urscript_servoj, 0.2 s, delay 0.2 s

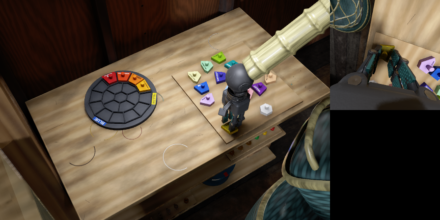R joints 147 40 21 137 -73 -47 -19, 505 -237 62, -1 0 -100, 99 -12 -1, 28. Torso joints 447. Base. Camera 37 391 1188, 47 -34 -81, -63 -78 -4
servoj([2.5639, 0.6979, 0.3726, 2.3914, -1.2749, -0.8205, -0.3256])
rq_move(192)
set_torso([0.447])
set_base([0.000, 0.000, 0.0000])

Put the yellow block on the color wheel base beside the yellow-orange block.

servoj([2.5340, 0.6896, 0.3621, 2.3922, -1.3175, -0.7921, -0.2973])
set_torso([0.448])
set_base([0.000, 0.000, -0.0001])
